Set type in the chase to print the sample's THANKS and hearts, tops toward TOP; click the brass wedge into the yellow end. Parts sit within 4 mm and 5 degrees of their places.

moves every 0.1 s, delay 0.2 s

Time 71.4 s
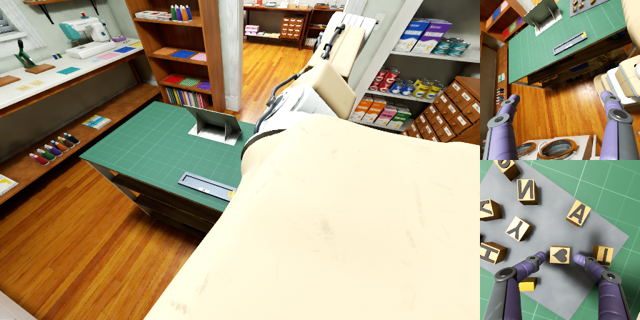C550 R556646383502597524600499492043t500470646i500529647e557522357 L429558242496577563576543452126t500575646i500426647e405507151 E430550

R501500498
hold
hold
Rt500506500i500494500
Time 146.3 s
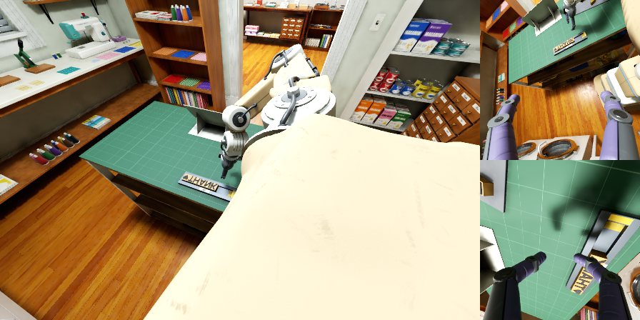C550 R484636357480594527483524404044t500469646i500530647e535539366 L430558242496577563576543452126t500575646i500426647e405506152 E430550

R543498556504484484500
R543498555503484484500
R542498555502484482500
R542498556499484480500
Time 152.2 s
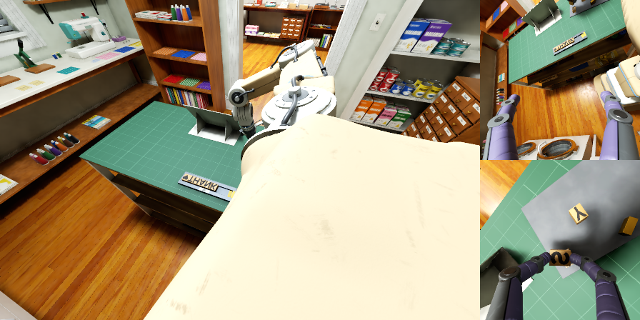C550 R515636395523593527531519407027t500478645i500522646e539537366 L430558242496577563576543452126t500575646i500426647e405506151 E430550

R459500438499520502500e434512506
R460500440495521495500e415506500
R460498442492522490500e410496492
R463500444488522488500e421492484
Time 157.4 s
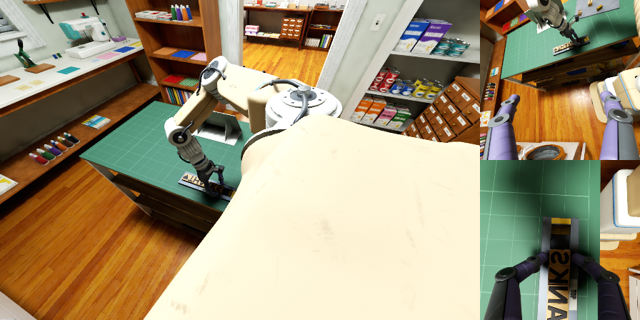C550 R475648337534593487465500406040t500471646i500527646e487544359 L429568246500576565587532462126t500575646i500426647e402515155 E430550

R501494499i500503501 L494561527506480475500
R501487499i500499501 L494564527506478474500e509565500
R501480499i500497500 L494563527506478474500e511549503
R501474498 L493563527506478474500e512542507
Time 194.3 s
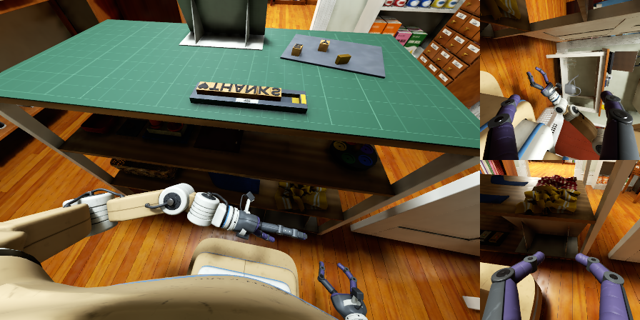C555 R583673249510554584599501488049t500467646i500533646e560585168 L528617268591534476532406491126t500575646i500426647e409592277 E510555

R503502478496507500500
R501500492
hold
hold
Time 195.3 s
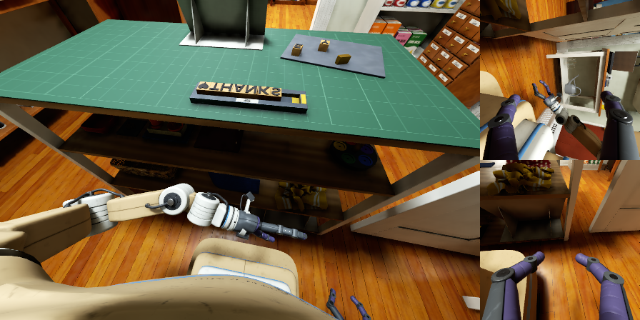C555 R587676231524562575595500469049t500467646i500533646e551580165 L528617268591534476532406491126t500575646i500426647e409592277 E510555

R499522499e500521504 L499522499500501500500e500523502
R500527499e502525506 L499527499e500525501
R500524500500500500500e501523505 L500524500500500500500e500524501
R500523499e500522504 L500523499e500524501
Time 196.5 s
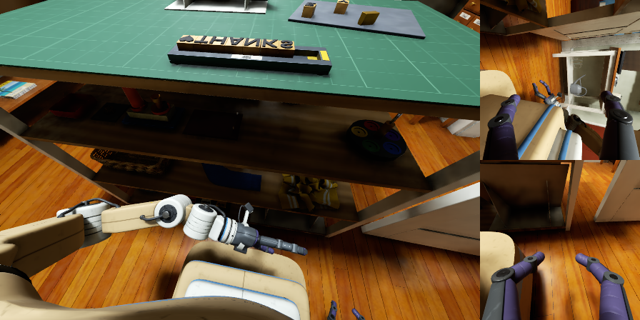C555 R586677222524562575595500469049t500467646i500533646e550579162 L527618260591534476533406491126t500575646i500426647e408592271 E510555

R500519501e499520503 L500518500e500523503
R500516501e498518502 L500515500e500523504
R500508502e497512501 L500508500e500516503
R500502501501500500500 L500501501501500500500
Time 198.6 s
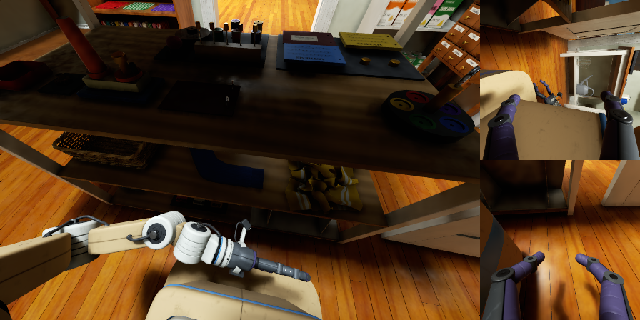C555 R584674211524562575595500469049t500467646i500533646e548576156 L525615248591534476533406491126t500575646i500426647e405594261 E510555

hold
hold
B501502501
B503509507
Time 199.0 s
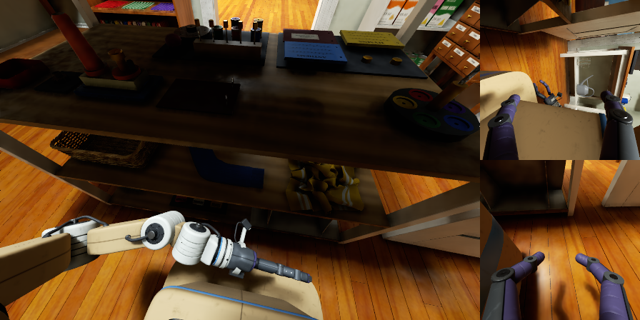C555 R584673211524562575595500469049t500467646i500533646e547576156 L525614248591534476533406491126t500575646i500426647e406594261 E510555

B507519516
B510529525
B513539533
B516547540
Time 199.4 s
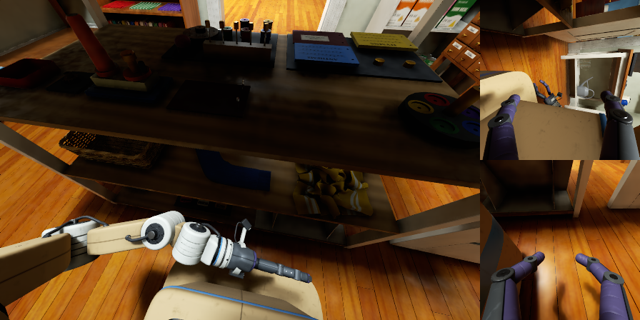C555 R584674211524562575595500469049t500467646i500533646e548576154 L524614248591534476533406491126t500575646i500426647e407594261 E510555

B519555547
B520561552
B521564555
B521565555
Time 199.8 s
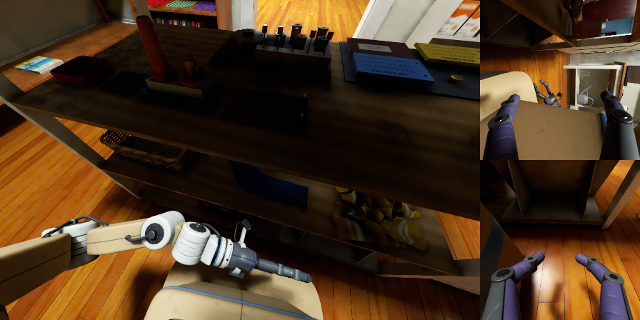C555 R583674211524562575595500469049t500467646i500533646e549576153 L524614248591534476533406491126t500575646i500426647e409594261 E510555

B521566556
B520564554
B520561551
B518553545
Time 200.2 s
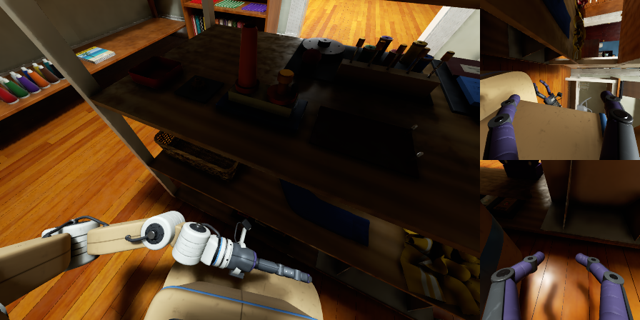C555 R584674211524562575595500469049t500467646i500533646e550576152 L525614248591534476533406491126t500575646i500426647e410594261 E510555

B516547540
B512537532
B509527523
B506516514
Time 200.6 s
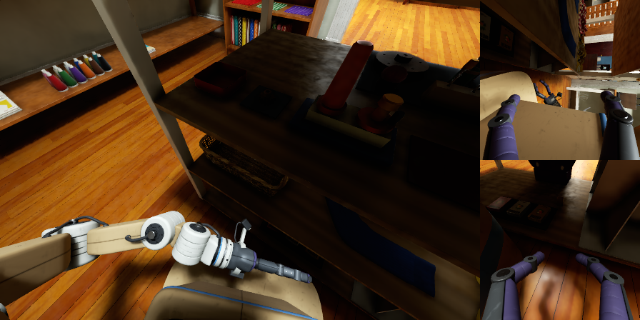C555 R584673211524562575595500469049t500467646i500533646e549576154 L525614248591534476533406491126t500575646i500426647e408594261 E510555

hold
hold
hold
hold
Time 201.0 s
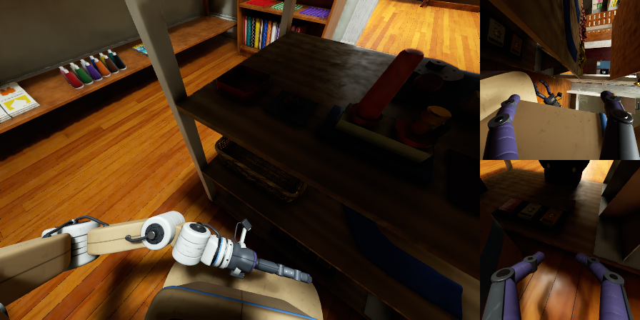C555 R584673211524562575595500469049t500467646i500533646e548576156 L525614248591534476533406491126t500575646i500426647e406594261 E510555

R501499502
R502500505501501500500
R506502514502502499500
R510504523502504499500
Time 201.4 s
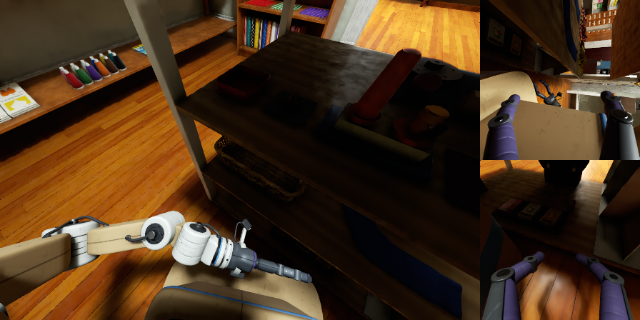C555 R584673211524561575595500469049t500467646i500533646e548576156 L525614248591534476533406491126t500575646i500426647e406594261 E510555

R515506533503505499500
R519507541504507499500
R521508545503507498500e505521523
R522508548503507498500e511520522
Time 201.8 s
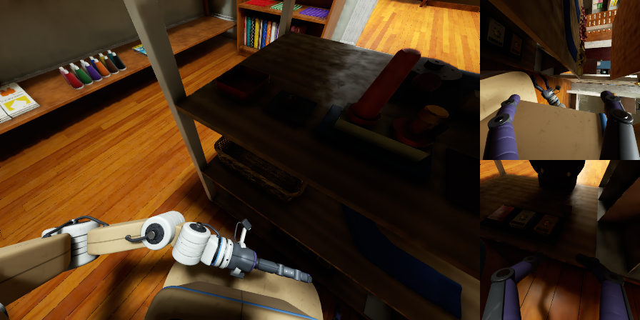C555 R589676222530558576593500464049t500467646i500533646e547581160 L525614248591534476533406491126t500575646i500426647e406594261 E510555

R524508548503508498500e515520523
R523509546502508499500e515520526
R523508545502507499500e514520530
R523508542501507499500e511519534
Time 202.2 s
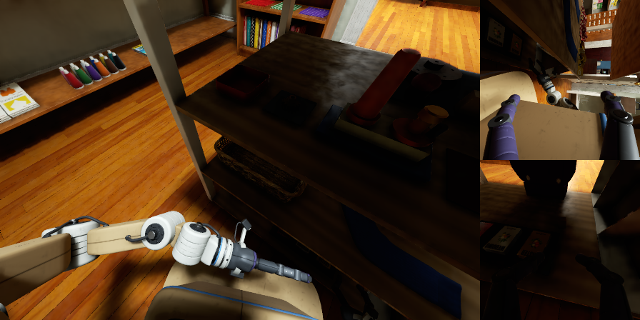C555 R598679240538554575589500455049t500467646i500533646e552590170 L525614248591534476533406491126t500575646i500426647e405594261 E510555

R519506536501506499500e509515531
R515504529500505500500e508511525
R509502517500503500500
R505501509
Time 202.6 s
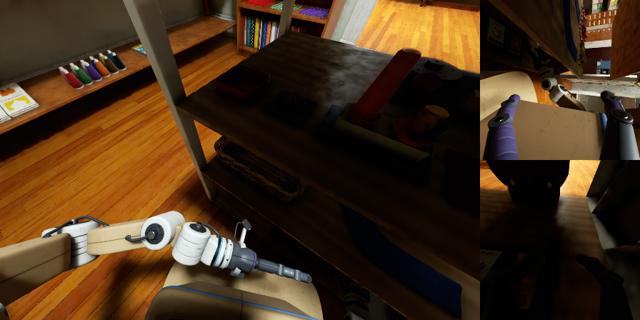C555 R608683258546551572584500446049t500467646i500533646e557597183 L525614248591534476533406491126t500575646i500426647e405594261 E510555

hold
hold
hold
hold
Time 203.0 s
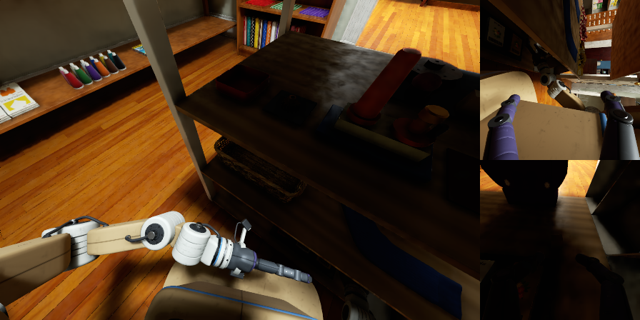C555 R610684262547551571583500445049t500467646i500533646e559599187 L525614248591534476533406491126t500575646i500426647e405594261 E510555

hold
hold
R499499501
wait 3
R502500503
R504502506
R506505513
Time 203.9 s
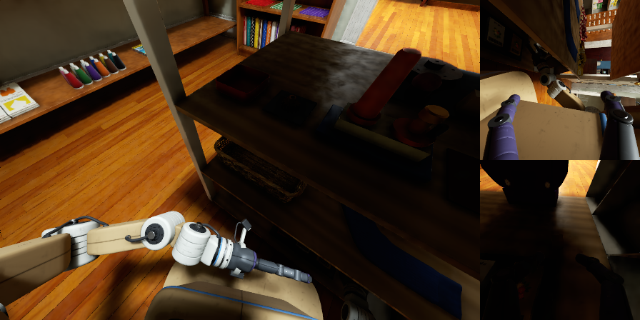C555 R610684262547551571583500445049t500467646i500533646e559599187 L525614248591534476533406491126t500575646i500426647e405594261 E510555

R508508517500499500500
R510509520
R510509520
R506506515
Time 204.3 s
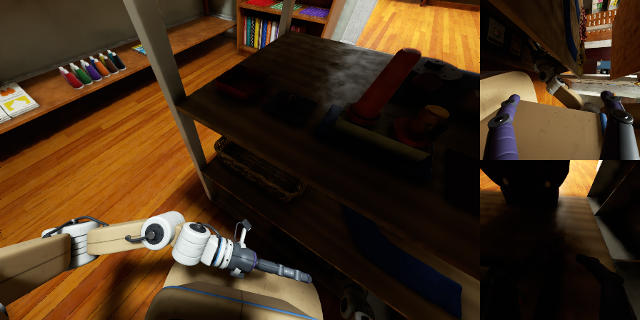C555 R612687267547551572584500445049t500467646i500533646e562601193 L525614248591534476533406491126t500575646i500426647e405594261 E510555

R504503509499499500500
R502501504
hold
hold
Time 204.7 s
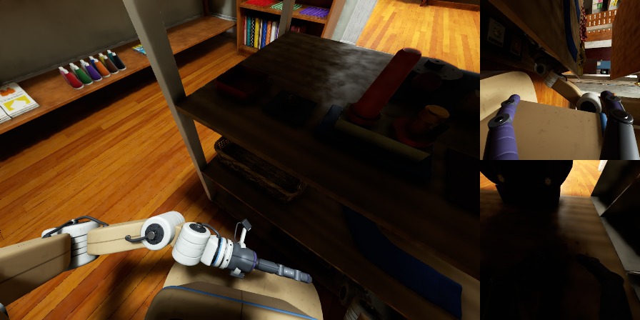C555 R615690273547551572584500446049t500467646i500533646e566602201 L525614248591534476533406491126t500575646i500426647e405594261 E510555

hold
R500499501
R501501502
R503501504
R503501504
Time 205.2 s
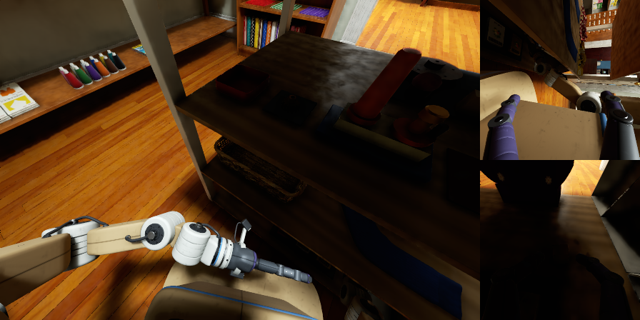C555 R615690274546552572584500446049t500467646i500533646e567602202 L525614248591534476533406491126t500575646i500426647e405594261 E510555

R502502504
R502502504
R503502504
R503501505
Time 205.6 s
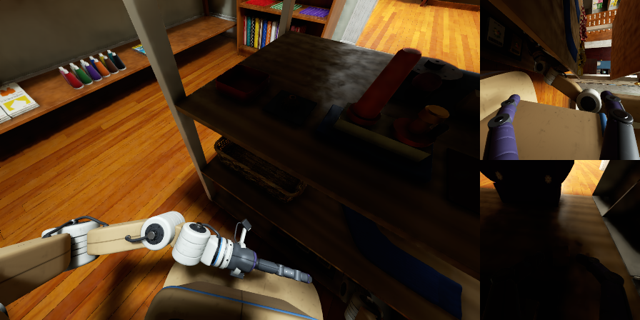C555 R616692275546552572584500446049t500467646i500533646e569602206 L525614248591534476533406491126t500575646i500426647e405594261 E510555

R502501503
hold
hold
hold
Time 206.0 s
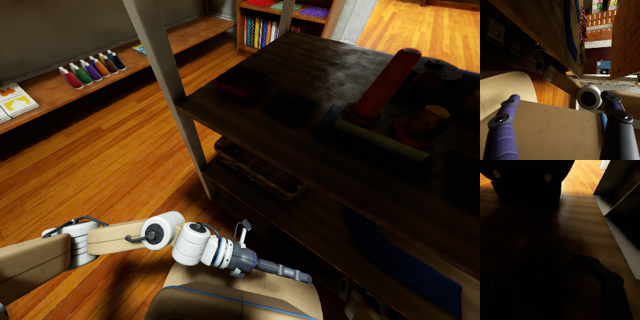C555 R617693277546552572584500446049t500467646i500533646e571602209 L525614248591534476533406491126t500575646i500426647e405594261 E510555

Rt500511500i500488500
hold
Rt500511500i500488500
Rt500502500i500495499
Rt500511497i500484495
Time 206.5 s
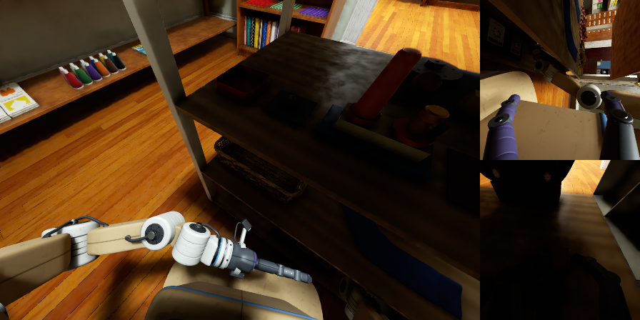C555 R617693277546552572584500446034t500475646i500526647e571602209 L525614248591534476533406491126t500575646i500426647e405594261 E510555

Rt500520492i500471487
Rt500527487i500465481
Rt500525488i500466482
Rt500525488i500466482
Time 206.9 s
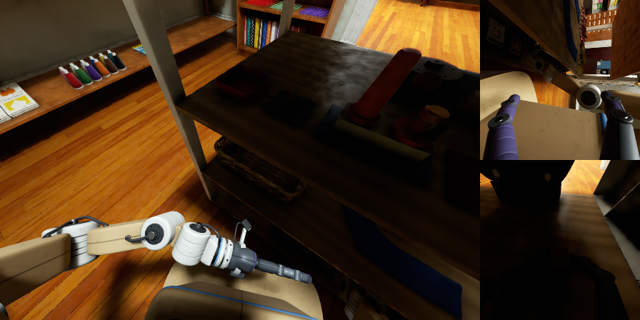C555 R617693277546552572584500446023t500480645i500519646e571602209 L525614248591534476533406491126t500575646i500426647e405594261 E510555

Ri500465482
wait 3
R499496499
R499495499
R499494498
R498493498
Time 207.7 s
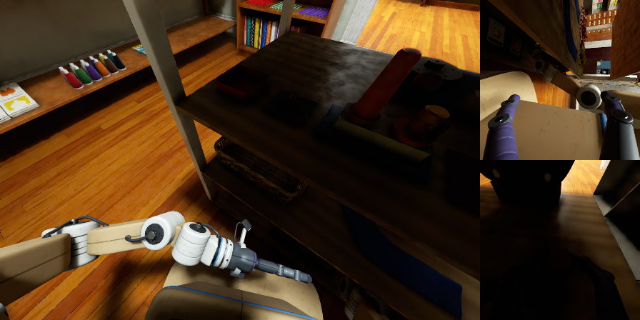C555 R617693277546552572584500446021t500481645i500519645e571602209 L525614248591534476533406491126t500575646i500426647e405594261 E510555

R498493498
R499495499
R500497499
R499498499501500500500
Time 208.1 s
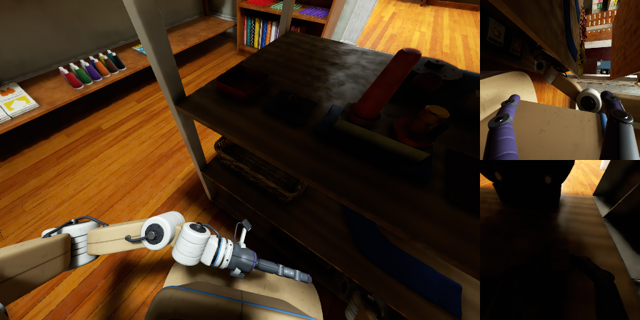C555 R617691276546552572584500446021t500481645i500519645e568602205 L525614248591534476533406491126t500575646i500426647e405594261 E510555

R499498500
hold
hold
hold
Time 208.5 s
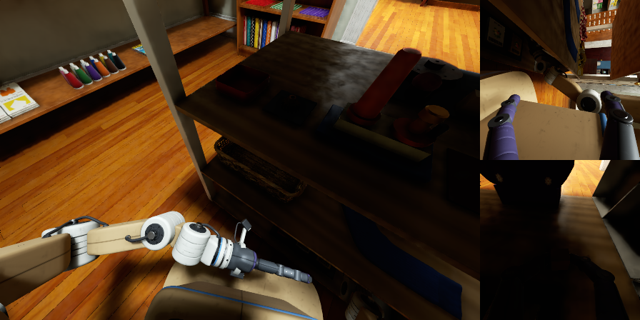C555 R617690276546551572584500446021t500481645i500519645e568602204 L525614248591534476533406491126t500575646i500426647e405594261 E510555

R500497499
R499495497
R497490492501500499500
R494485486502500499500
R490481476
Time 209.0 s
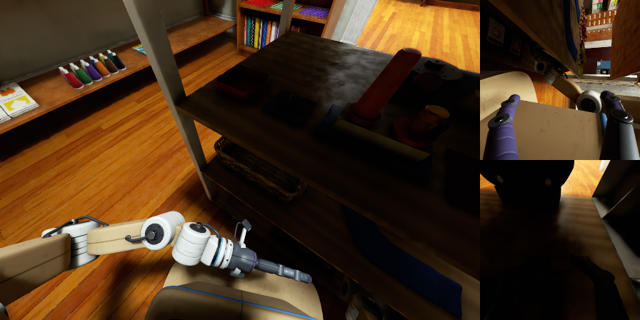C555 R616689276546551572584500446021t500481645i500519645e568602203 L525614248591534476533406491126t500575646i500426647e405594261 E510555

R485480467501499499500
R480481458500498500500
R476485453499496500500
R474488450498495501500
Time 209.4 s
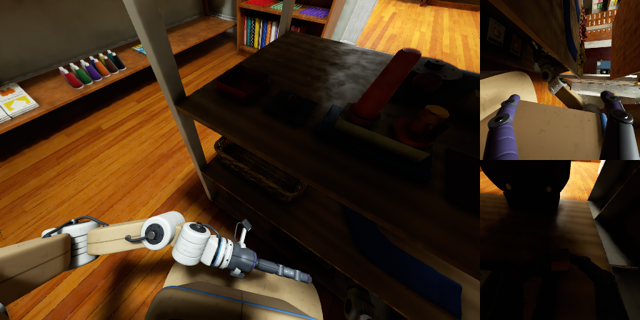C555 R611682265546550573585500447021t500481645i500519645e561600190 L525614248591534476533406491126t500575646i500426647e405594261 E510555

R473490449498494501500
R473491450498494501500
R473491448497493502500
R474491450497493502500
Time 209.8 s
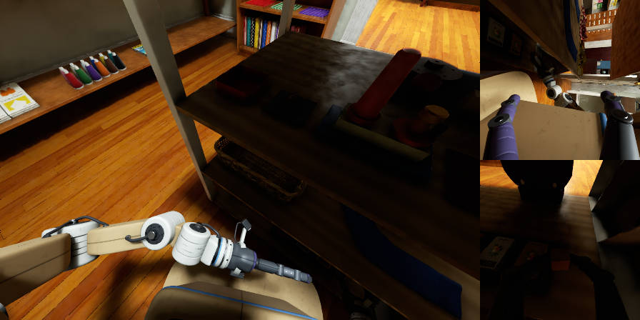C555 R600678244540554574588499453021t500481645i500519645e554591172 L525614248591534476533406491126t500575646i500426647e405594261 E510555

R475491449497492502500e503473470
R477492453497492501500e505475474
R482493458497493501500
R486494467498495501500
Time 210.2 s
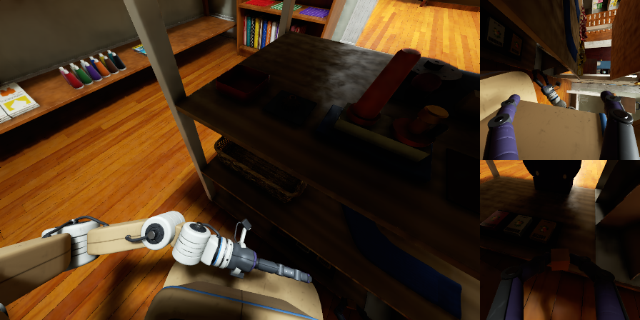C555 R591675226532558575592500461021t500481645i500519645e552580158 L525614248591534476533406491126t500575646i500426647e406594261 E510555

R490495477499496501500
R494497486
R497499493499498500500
R499499498500499500500
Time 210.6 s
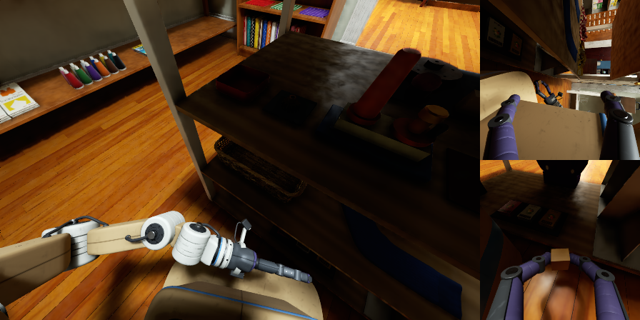C555 R584672211525561575595500468021t500481645i500519645e554573152 L525614248591534476533406491126t500575646i500426647e406594261 E510555

hold
hold
hold
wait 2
R500497500 L500497500
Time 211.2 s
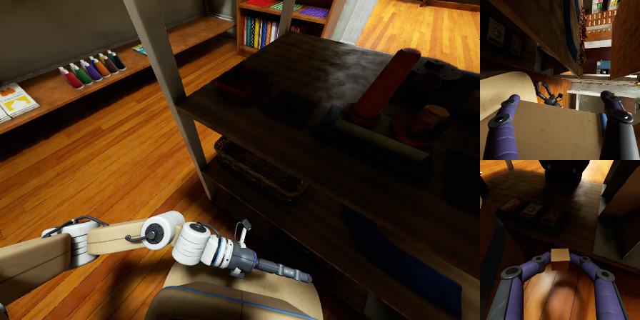C555 R583672210524561575595500470021t500481645i500519645e554572151 L525614248591534476533406491126t500575646i500426647e406594261 E510555

R500494501e499496500 L500494500e500494500
R500491501e498493500 L500490500e500489500
R500488500e498490499 L500487500e500486499
R500484500e498487498 L500484499e500484499
R500481501e498484497 L500481500501500500500e500480500
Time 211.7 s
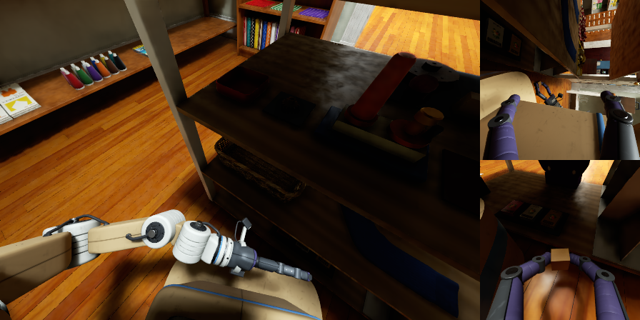C555 R584673211524561575595500470021t500481645i500519645e554572152 L525614249591534476533406491126t500575646i500426647e406594262 E510555

R500478501e497482497 L500478500e500477500
R500475500e497479496 L500474500e500475500
R500472500501500500500e496476494 L500472499e500474501
R500472500e497477494 L500472500e500475501
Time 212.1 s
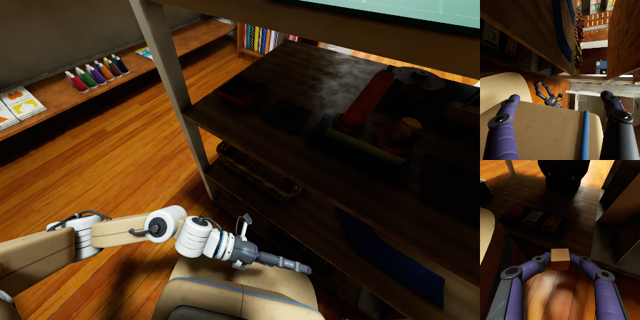C555 R584673214524561575595500470021t500481645i500519645e553573153 L525614252591534476533406490126t500575646i500426647e406593265 E510555

R500476500e498480496 L499476500e500476500
R500479500e498481497 L500479500e500476499
R500477500e498480497 L500477500e500475500
R500476500i500466483e498479496 L500476499e500475500
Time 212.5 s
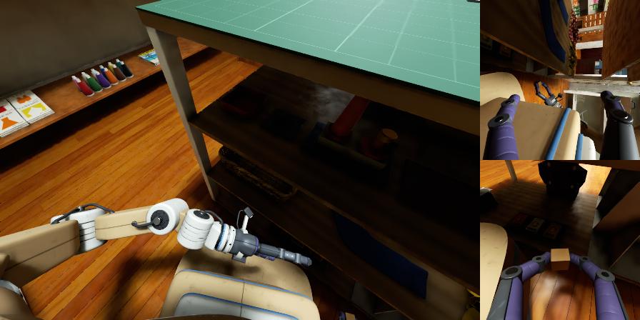C555 R585672218524561576595500470021t500481645i500519645e553574155 L526613256591534476533406490126t500575646i500426647e407593269 E510555

R500477499e498480496 L499477499e500476499
R500478499e498481497 L500478499e500476498
R500478500e498480497 L500477500e500475499
R500479500e499481498 L500478500e500476499
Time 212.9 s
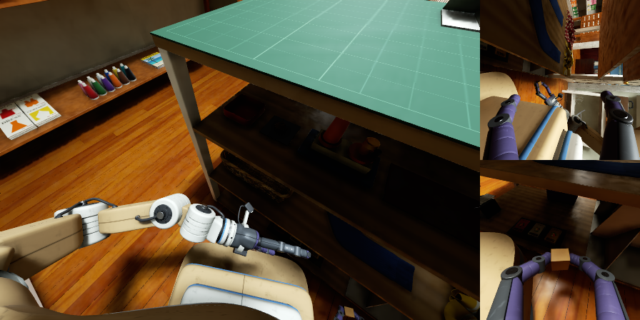C555 R585672221524561576595500470021t500481645i500519645e552575157 L527614259591534476533406490126t500575646i500426647e408592272 E510555

R500477500e498480497 L500477500e500476499
R500477499e498479497 L500477499e500476499
R500478499e499480497 L500478499e500477499
R500477500e498479497 L499477499e500476499
